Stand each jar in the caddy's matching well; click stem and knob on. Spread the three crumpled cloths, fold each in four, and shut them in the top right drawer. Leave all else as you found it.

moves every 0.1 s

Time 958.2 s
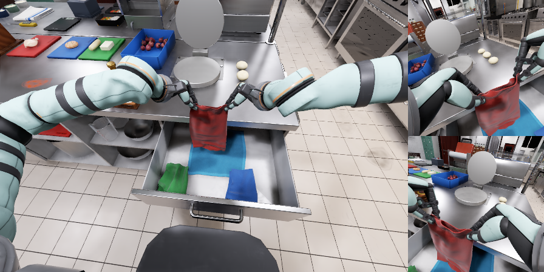C555 R516585335442581506511500599000t512532606i514543605m505538553e602521281 L492586337549587495489500401000t513469605i514457605m506462553e397561295 E506546

R502508503 L502507503
R502508503 L502508503501500500500
R501508503 L502508503
R501508504 L501508503
R502508504 L501508504
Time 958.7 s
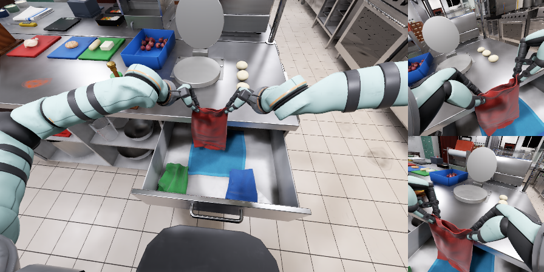C555 R516590337442581507511500599000t512532606i514543605m505538553e602526283 L492591340549587495489500401000t513469605i514457605m506462553e398565295 E506546

R502508503e496505504 L502508504
R502508503 L502508503
R502508503 L501508503
R501509503 L501508503
R501508502 L501508502
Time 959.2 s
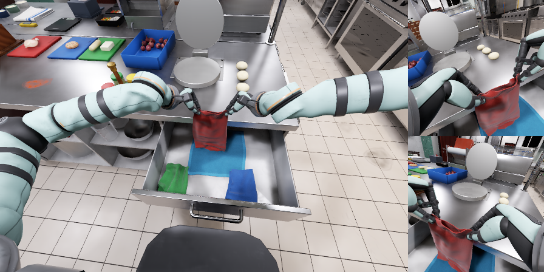C555 R517595340442581507511500599000t512532606i514543605m505538553e601529284 L493596342549587495489500401000t513469605i514457605m506462553e399569295 E506546

R501509501 L501509502
R501509501 L501509501
R500509500 L501509499
R500509499 L500509499
R500509498 L500509499
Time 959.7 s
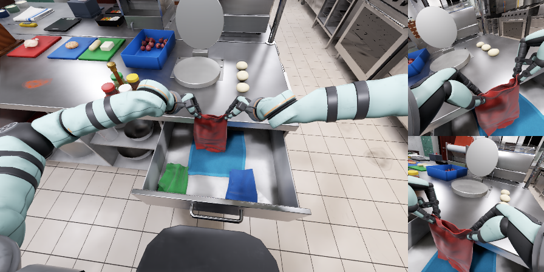C555 R518601341442581507511500599000t512532606i514543605m505538553e601535285 L494602343549587495489500401000t513469605i514457605m506462553e400572294 E506546

R500508497 L500509498
R500509496 L500508496
R499508494 L499508494500501500500
R499506492 L499507492
R499505491 L499505490
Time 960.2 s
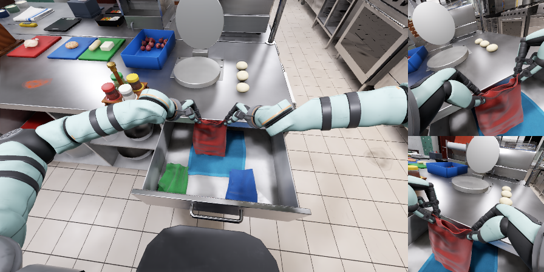C555 R517606339442581507511500599000t512532606i514543605m505538553e602539286 L493607342549587495488501401000t513469605i514457605m506462553e399576293 E506546

R499504490 L499504490
R499503489 L499503490
R499503489e500502500 L499503489
R499503489 L499502489
R499502489 L499501489
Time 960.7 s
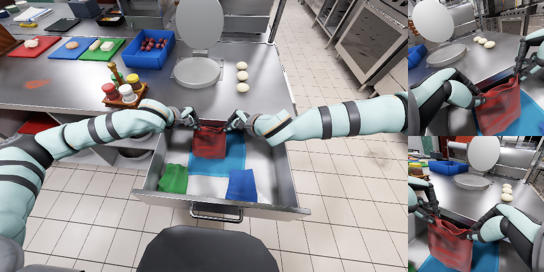C555 R517609334442581507511499599000t512532606i514543605m505538553e603542285 L493610337549587495488501401000t513469605i514457605m506462553e398578290 E506546

R499502489 L499502488
R499502489 L499502489
R499502489 L499502489
R499503489 L499503490
R499504489 L499504490
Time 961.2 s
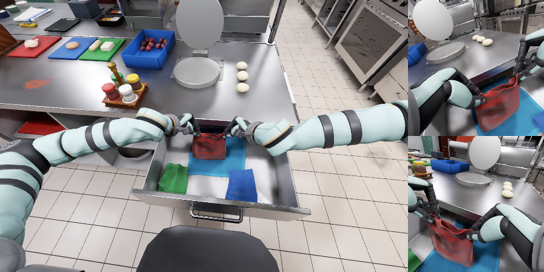C555 R516611329442581507511500599000t512532606i514543605m505538553e604545285 L492612331549587495488501401000t513469605i514457605m506462553e396580288 E506546

R499504490 L499504490
R499504490 L499504490
R499504490 L499504490
R499504491e503512498 L499504490
R499503492e503513497 L499503492
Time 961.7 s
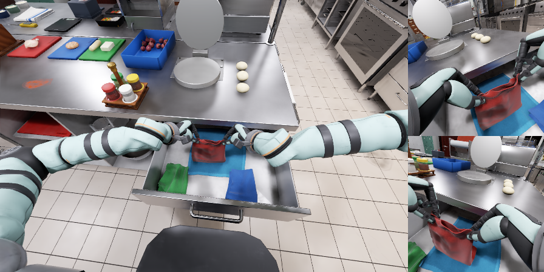C555 R516614323442581507511500599000t512532606i514543605m505538553e605550284 L492615326549587495488501401000t513469605i514457605m506462553e395583285 E506546

R499502494 L499502494
R499500496 L500500496
hold
L500499499
hold
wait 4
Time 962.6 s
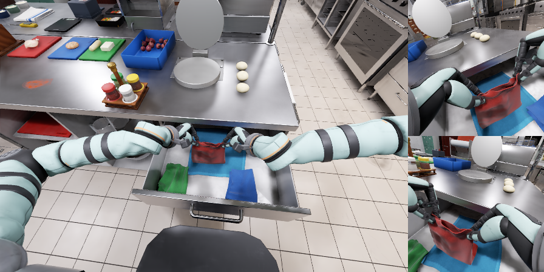C555 R515615322442581507511500599000t512532606i514543605m505538553e606552283 L491617324549587495488500401000t513469605i514457605m506462553e395583285 E506546

R500500498499500500500 L500499498
R500501497 L500501497499500500500
R500502495499500500500 L500503495
R499504493498500501500 L500505493498499500500
R499506492497500501500 L499506491497499500500
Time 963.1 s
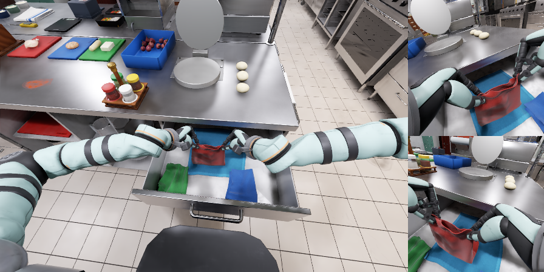C555 R515617320441581505511502599000t512532606i514543605m505538553e606553283 L491618323549587493489498401000t513469605i514457605m506462553e394585284 E506546

R499508491497500500500 L499507491497500500500
R499508490497500500500 L499508491497500500500
R499508490497500500500 L499508490497500500500
R500508491497500500500 L499507490497500500500
R500507491497500500500 L499507491497500501500
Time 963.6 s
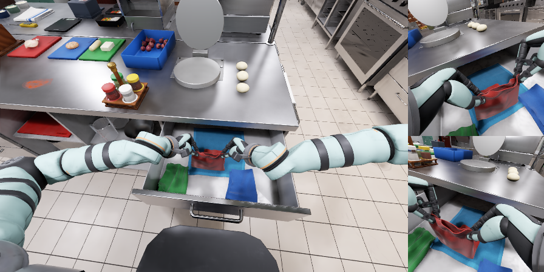C555 R515623315441581499511509599000t512532606i514543605m505538553e606557283 L491624317549586488489492401000t513469605i514457605m506462553e394587281 E506546

R499507491497500500500e501512497 L499508491497500501500
R499508491497500500500e502515496 L499508491497500500500
R499508490497500500500e501511498 L500508490497500500500
R499508490497500501500e499507499 L500508490497500500500
R499507491497500501500 L499507491497500500500
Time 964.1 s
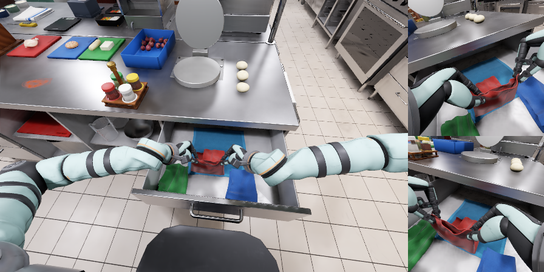C555 R514627310441580495511514598000t512532606i514543605m505538553e606562281 L490629312549585483489486402000t513469605i514457605m506462553e393589279 E506546

R499507490497500500500 L499507491497500500500
R499508490497500500500 L499508491497500500500
R499508491497500500500 L499508491497500500500
R499507492497500500500 L499507491497500501500
R500506493498500500500 L500506492497500501500
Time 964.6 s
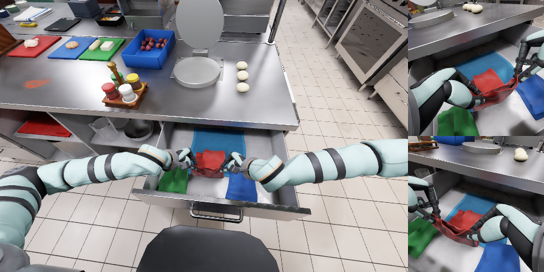C555 R514632305440580490511520597000t512532606i514543605m505538553e606565281 L490633308549585478489481402000t513469605i514457605m506462553e393591277 E506546

R500504494498500500500 L500504494
R500501496 L500501497
R499500498 L500499498
L500499499
hold
hold
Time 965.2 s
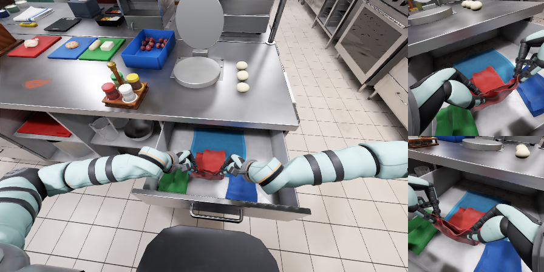C555 R513633304440580489511521597000t512532606i514543605m505538553e605566281 L490635307548584477489480403000t513469605i514457605m506462553e393592276 E506546

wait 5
R500499501 L500499500
R500500502 L500500501499500500500
R501501504499500500500 L501500504
R502501507 L501501506499500500500
R502502509499500500500 L501503508498500500500
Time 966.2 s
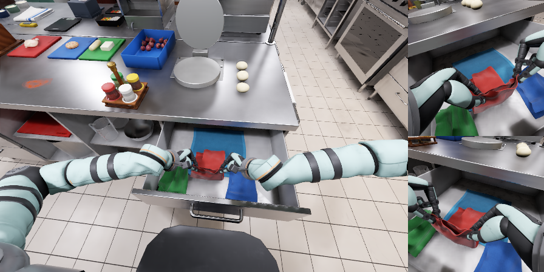C555 R514634306440579488511522597000t512532606i514543605m505538553e605566281 L490635309548584476489478403000t513469605i514457605m506462553e394591277 E506546

R502503509498500500500 L501503509498500500500
R501503509 L501503509498500500500
R501503510498501500500e495495505 L501503509498500500500e504496508
R502503510498501500500e495494505 L502503509498500500500
R502503510498500500500e496495504 L501503509498500500500
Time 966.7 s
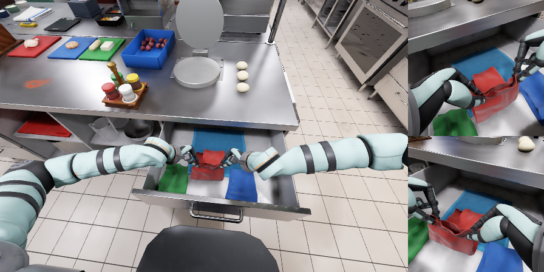C555 R514636312440579486511526596000t512532606i514543605m505538553e603564283 L490638314548583472489474404000t513469605i514457605m506462553e396590281 E506546

R502504510498500500500e496497504 L501503509498500500500
R502504510498500500500e496497505 L502504509498500500500
R502503510498500500500e495497505 L502504509498500500500
R502504509e495497504 L501504509498500500500
R502504509498500500500e494497504 L501504508498500501500
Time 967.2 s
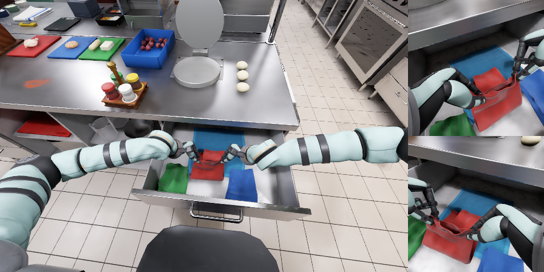C555 R516640318440578483511530595000t512532606i514543605m505538553e601562285 L491641319548581468489470405000t513469605i514457605m506462553e398589283 E506546

R501504509498500500500e494498505 L501504508498500500500
R501505509498500500500e493498506 L501504508498500500500
R502506509498500500500e493498505 L501504508498500500500
R502505509498500500500e492497505 L501505508498499500500
R501505508498500500500 L501505508498499500500
